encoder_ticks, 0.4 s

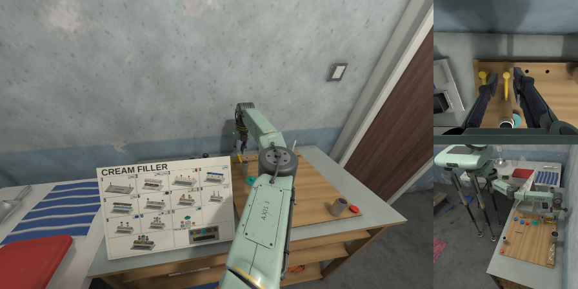R joints 42 100 -95 44 -79 86 0, 901 -239 870, 12 0 -99, 2 -100 0, 30. Torso joints 613. Base. Head -9 34. Camera 244 -13 1362, 82 -12 -55, -15 -99 0
2531,3181,963,2549,1144,3031,2052,30,613,0,0,2048,1950,2431

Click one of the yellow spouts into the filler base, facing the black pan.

2542,3158,953,2571,1134,3005,2061,30,613,0,0,2048,1950,2431
